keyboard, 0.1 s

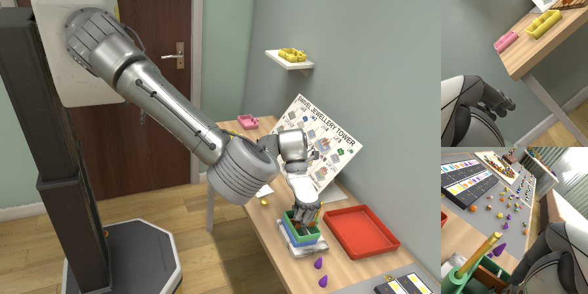R 275 650 557, -4 99 -14, 27 -12 -95, 0, tips 18 46 133, 18 59 135, 7 49 68, -12 47 60. L -266 717 1184, 11 99 9, -95 13 -28, 104, tips 9 10 133, 25 -112 135, 7 -113 135, -11 -113 131. Base. Camera 1550, 4 58 81, 100 -6 0

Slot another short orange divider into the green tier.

R> f4 l1 index 0 0 -1
